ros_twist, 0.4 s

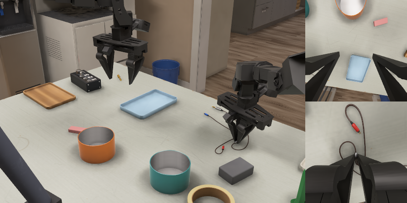R 504 -151 13, 7 4 -100, 33 94 6, 6. L 388 148 158, 0 -1 -100, -2 100 -1, 66. Camera -248 -401 512, 73 51 -45, 57 -82 0

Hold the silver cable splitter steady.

right_twist: {linear: {x: 0.007, y: 0.010, z: 0.016}, angular: {x: 0.01, y: -0.04, z: 0.16}}
right_gripper: {position: 0.000}
left_twist: {linear: {x: 0.000, y: 0.002, z: -0.007}, angular: {x: 0.00, y: -0.02, z: -0.06}}
left_gripper: {position: 0.037}
